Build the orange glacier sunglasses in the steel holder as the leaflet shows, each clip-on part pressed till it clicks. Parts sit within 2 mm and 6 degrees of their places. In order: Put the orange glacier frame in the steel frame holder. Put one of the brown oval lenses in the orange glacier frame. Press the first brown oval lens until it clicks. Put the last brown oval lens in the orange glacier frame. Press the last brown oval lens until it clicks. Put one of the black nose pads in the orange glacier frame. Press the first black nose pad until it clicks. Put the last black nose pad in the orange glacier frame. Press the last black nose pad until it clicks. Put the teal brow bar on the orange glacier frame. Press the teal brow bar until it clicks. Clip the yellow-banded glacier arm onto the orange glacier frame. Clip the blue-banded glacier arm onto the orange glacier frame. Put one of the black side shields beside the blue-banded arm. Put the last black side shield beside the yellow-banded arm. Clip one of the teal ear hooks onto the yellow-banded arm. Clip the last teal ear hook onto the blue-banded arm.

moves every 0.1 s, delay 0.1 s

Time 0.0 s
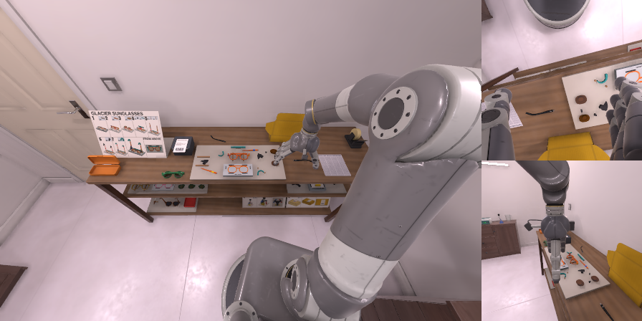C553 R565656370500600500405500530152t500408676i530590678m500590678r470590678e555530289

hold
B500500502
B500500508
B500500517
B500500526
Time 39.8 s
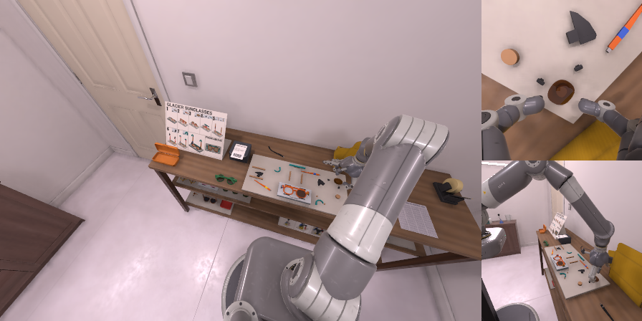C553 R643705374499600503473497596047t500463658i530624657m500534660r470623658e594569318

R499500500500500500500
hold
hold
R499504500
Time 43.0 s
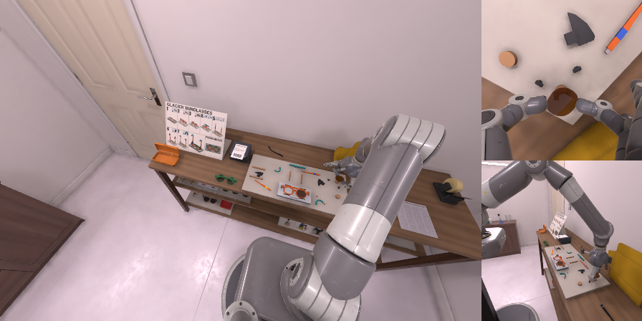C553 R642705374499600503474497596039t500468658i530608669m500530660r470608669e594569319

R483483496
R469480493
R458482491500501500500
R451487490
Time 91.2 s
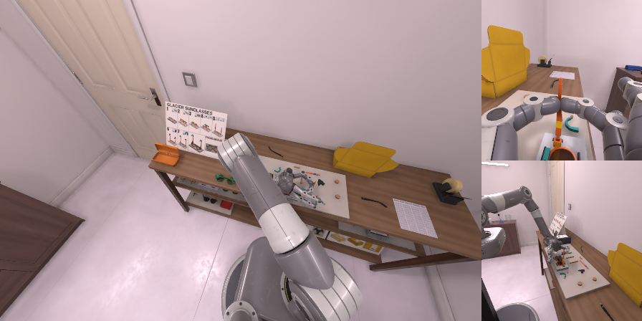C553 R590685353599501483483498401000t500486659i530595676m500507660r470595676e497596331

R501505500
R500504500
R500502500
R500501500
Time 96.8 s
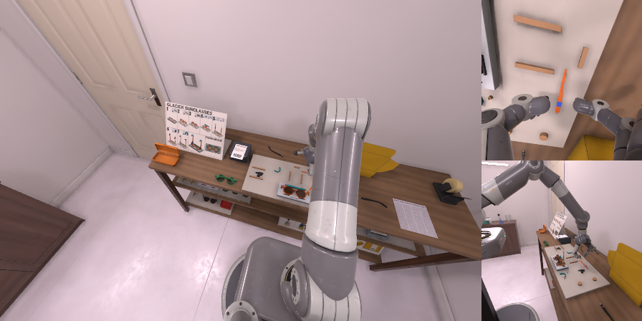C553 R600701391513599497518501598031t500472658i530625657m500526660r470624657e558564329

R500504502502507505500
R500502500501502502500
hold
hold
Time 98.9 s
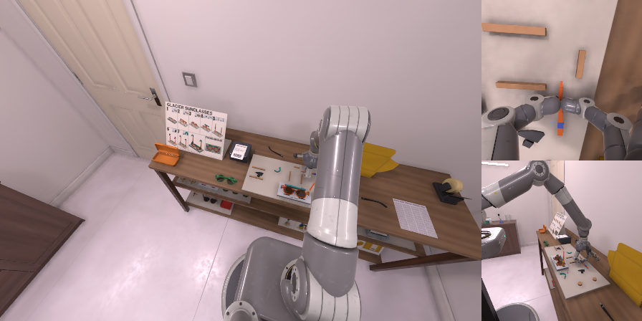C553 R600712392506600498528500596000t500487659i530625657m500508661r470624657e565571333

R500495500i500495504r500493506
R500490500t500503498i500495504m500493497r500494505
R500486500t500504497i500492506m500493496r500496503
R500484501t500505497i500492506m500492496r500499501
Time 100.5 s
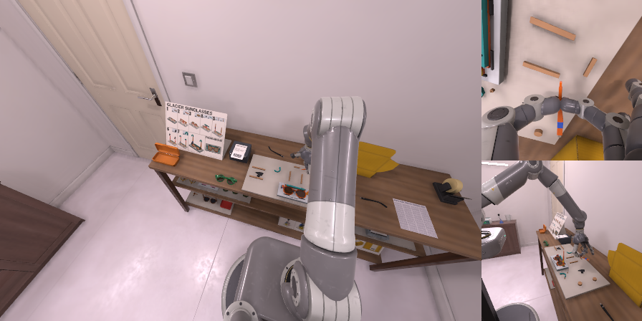C553 R596699389521598495493507600000t500486659i530604672m500507661r470604672e553562329

R482479489484467486500i500499501r500499501e458494494
R481479489482468487500i500498501m500482488r500498501e461495493
R481480488479469487500t500512492m500481487r500497501
R481481488478470487500t500513492i500497501
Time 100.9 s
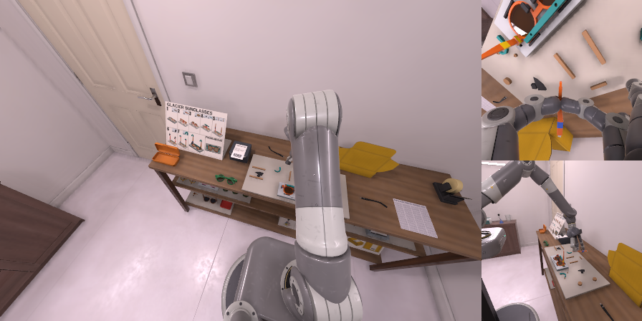C553 R589689384544589490449533580000t500486659i530604672m500507661r470604672e537557325

R481482489476471488500t500513491i500498501m500480486r500498501
R481483489474472489500
R481484488472473489500t500514491i500498501m500479485r500497502
R481485488471475489500t500514490i500497502m500478484
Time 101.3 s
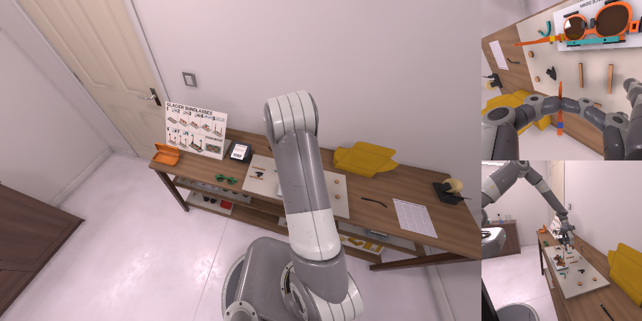C553 R581681379564576486431564533000t500486659i530601673m500507661r470601673e524557322

R481487488470477489500t500515490i500496502m500477484r500497502
R481489488469479489500
R481491488467480489500i500497501m500477483r500497501
R482494488465482490500
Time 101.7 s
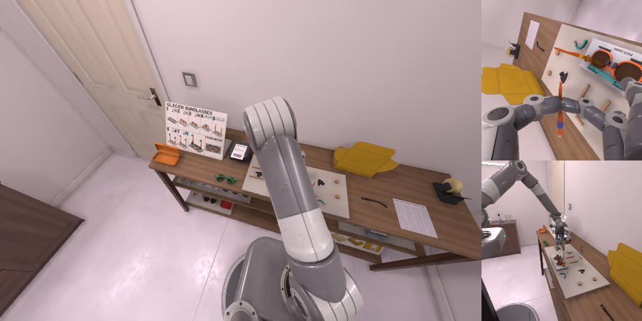C553 R573675374580557482440576476000t500486659i530597675m500507661r470598675e513561321

R482497488465485490500
R482500488464486490500
R483505488463488491500
R484510489463491491500
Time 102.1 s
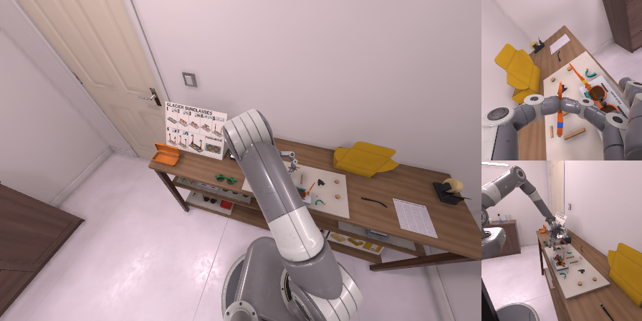C553 R565672369592535480462556426000t500486659i530595676m500507661r470595676e502570322

R486517491466493492500
R489521492470495493500
R493521494477497494500i500499501r500499500
R496517496485499496500
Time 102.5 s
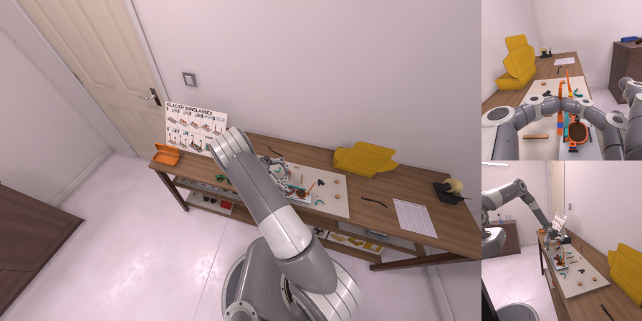C553 R559678365597513478477513404000t500486659i530595676m500507661r470596676e493586325

R498510498493500498500
hold
hold
hold
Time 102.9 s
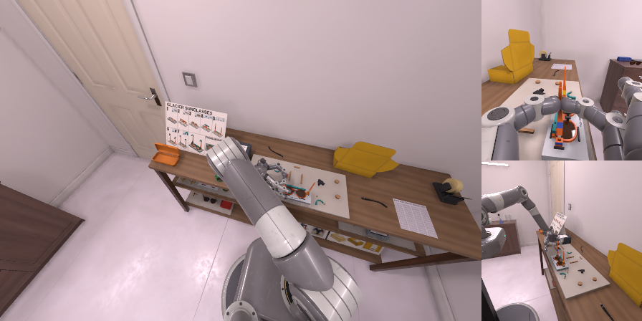C553 R558683364597506478478500402000t500486659i530595677m500507661r470594676e490595326

R501502500500501501500
R501504499
R500504499500501500500
R500504500
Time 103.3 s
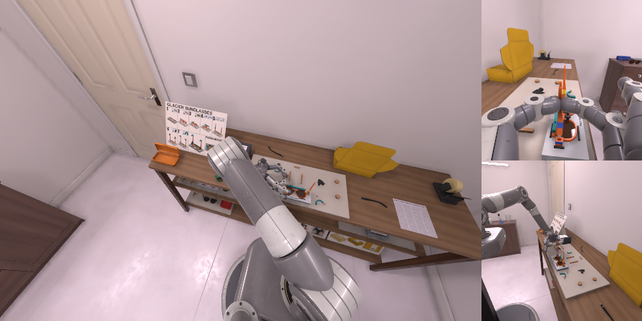C553 R558684364597507477477500403000t500486659i530595677m500507661r470594676e490595327

R500504500
R501505500
R501504500
R500503500
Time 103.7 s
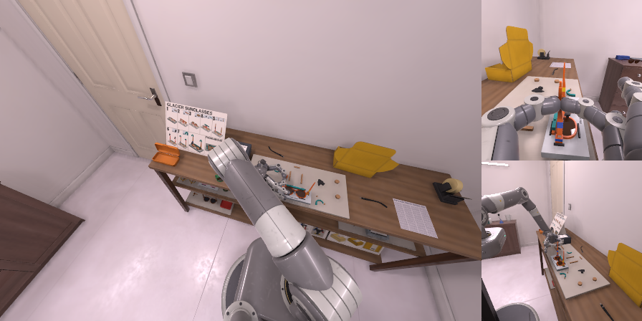C553 R558686364597507477477500403000t500486659i530595677m500507661r470594676e491597327

hold
hold
hold
R500502500
R501504500
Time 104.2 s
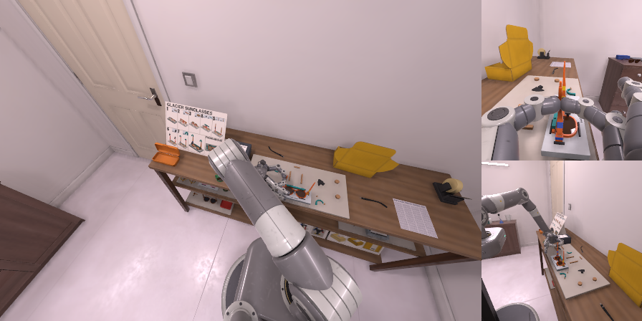C553 R558686364597507477477501403000t500486659i530595677m500507661r470594676e491598328

hold
R500505500
hold
hold
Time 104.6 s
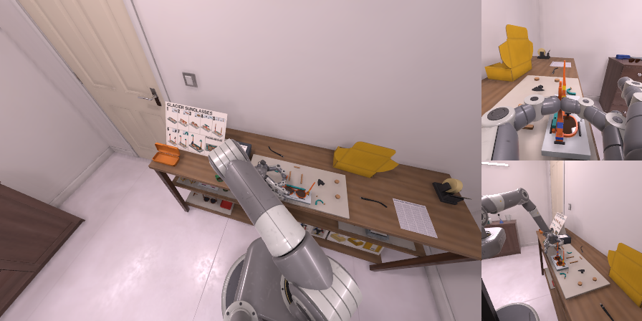C553 R558687364597507477477501403000t500486659i530595677m500507661r470594676e491598328

hold
R500502499
R500500500
hold
hold
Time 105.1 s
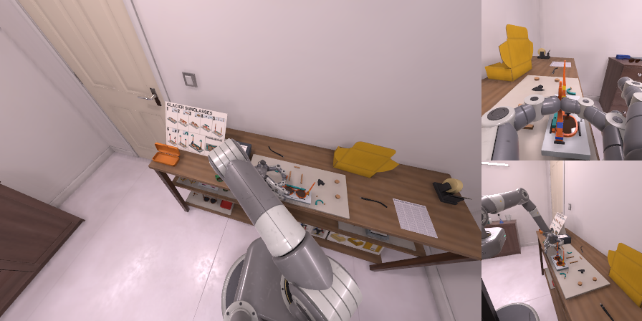C553 R558687364597507477477501403000t500486659i530595677m500507661r470594676e491598328

Rt500512492m500482488
Rt500504498m500493497
Rt500499500m500501500
Rt500498500m500502500
Rt500496500m500504500
Rt500490500i500514493m500512500r500513493
Rt500484499i500519490m500519499r500517491
Rt500484499i500517490m500519499r500521488
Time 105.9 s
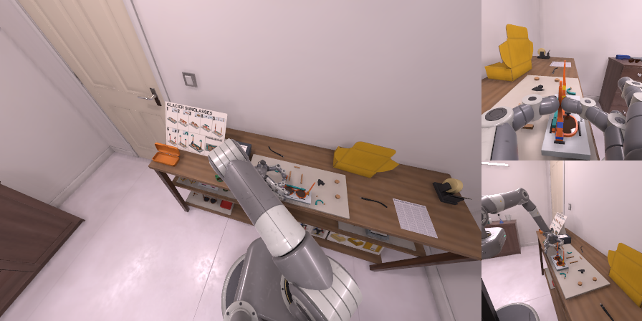C553 R558687364597507477477500403005t500482659i530597676m500511661r470597675e491598328

Rt500489499i500512491r500514491
R500499500i500509493r500512491
R497499501i500511491r500509493
R493498502m500501500
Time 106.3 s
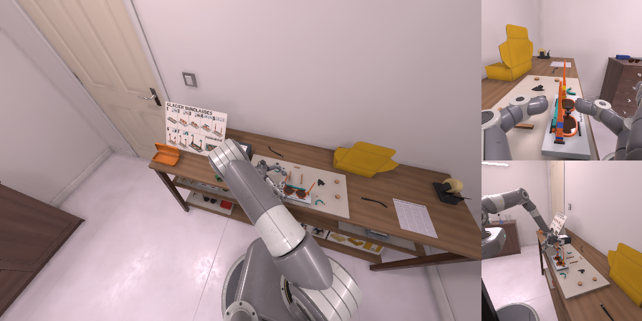C553 R558687364597507477477500403038t500468658i530616664m500529660r470618662e491598328

R488496503
R485492504501500500500
R483485507507500502500
R482480510515501505500
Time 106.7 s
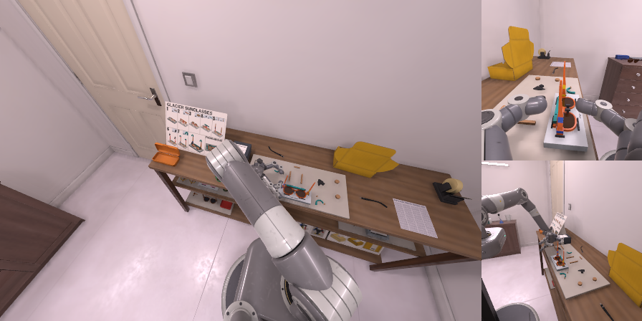C553 R553685365597507477477501403040t500467658i530624658m500530660r470624657e489598326

R485475511524503509500
R490473511532504512500
R499475510536507514500
R509480508537510515500
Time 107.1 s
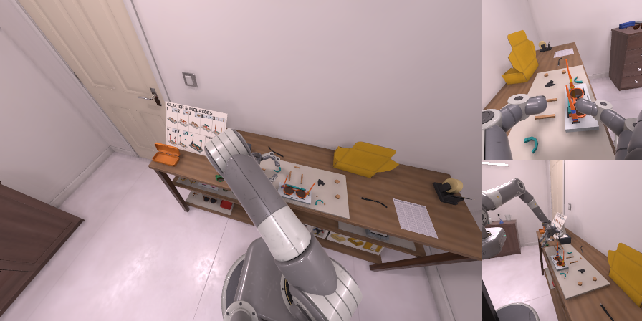C553 R547675370594527480471532410040t500467658i530624657m500530660r470624657e492580322

R517486506536513516500
R523490503535515517500
R528494502534517518500
R532497501533519519500
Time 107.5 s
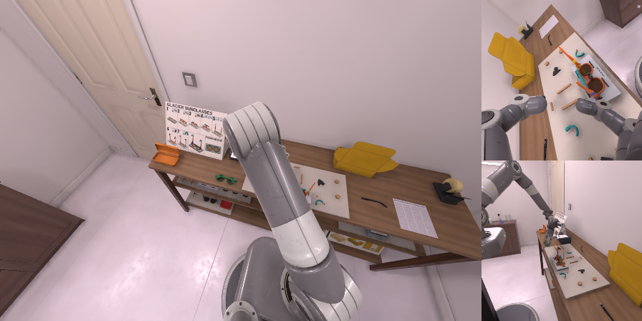C553 R553669373581557487446564446040t500467658i530624657m500530660r470624657e507557315

R536500500530521519500
R538502499528522520500
R541505499526524521500e540477482
R542508498523524521500
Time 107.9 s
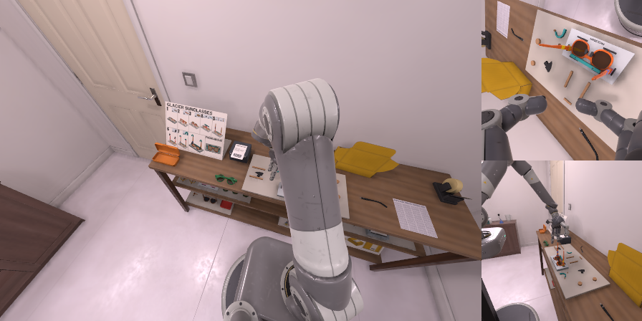C553 R568670373558581498419558499040t500467658i530624657m500530660r470624657e525542307

R541510498519522520500
R539512497516521519500e540493495
R538513497514520518500e536498499
R536514497511518517500e536502503
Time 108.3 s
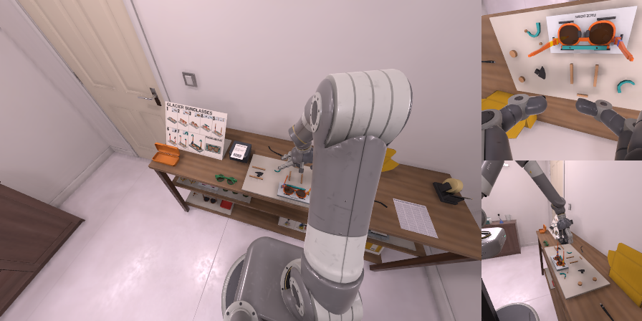C553 R585674373533594509414526544040t500467658i530624657m500530660r470624657e542537303

R535516498509517516500e539505504
R538521498508516515500e543510507
R544528497507515515500e547517512
R544533497505511511500e547522515
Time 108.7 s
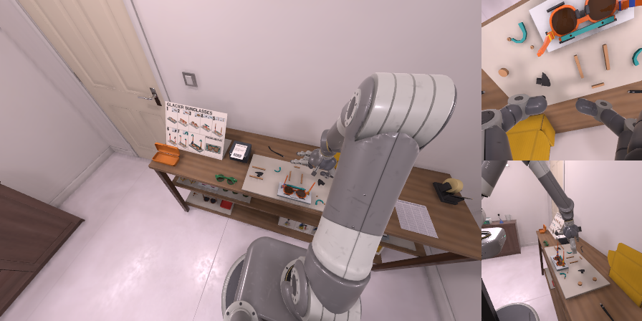C553 R601681372514598517427499569040t500467658i530624657m500530660r470624657e558539305

R538538498503504506500e543525516
R528536499e535524514
R517529500e525520510
R507519500e514512506
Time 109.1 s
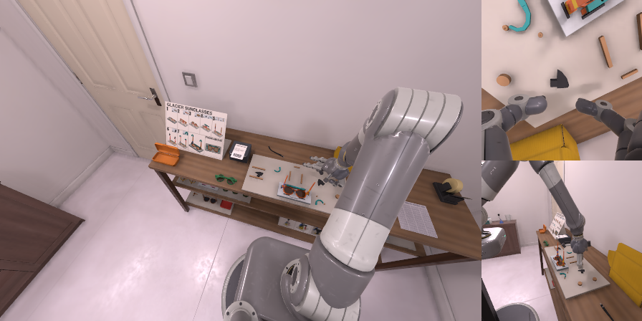C553 R617697371505598520436488576040t500467658i530624657m500530660r470624657e576550312

R501508499e506505502
Re501501500
R500500500
hold
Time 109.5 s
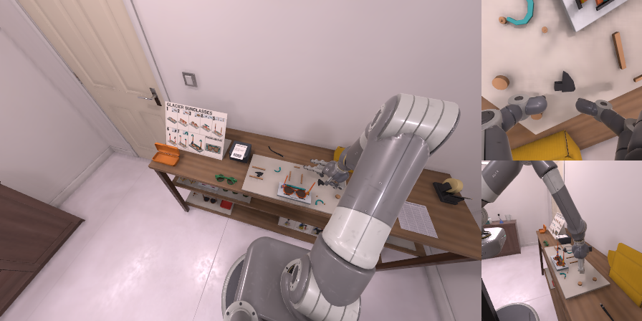C553 R619701371505598520435488575040t500467658i530624657m500530660r470624657e579553313

R500503500t500506500m500495500
R499508500
R500512500m500495500
R500515501t500503500m500495500
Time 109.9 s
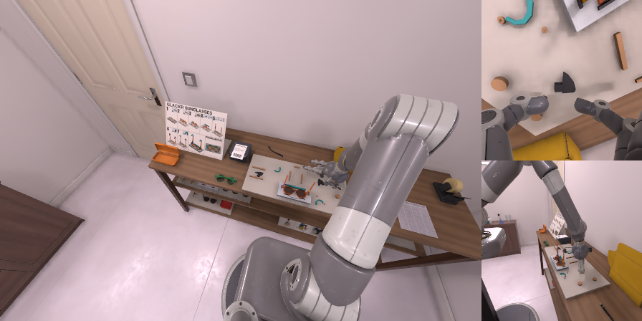C553 R619703371505598521435488575033t500470658i530624657m500527660r470624657e580554314

R499515501t500502500m500495500
R499513500t500503500m500495500
R500509499t500503500m500495500
R501505500t500504500m500495500
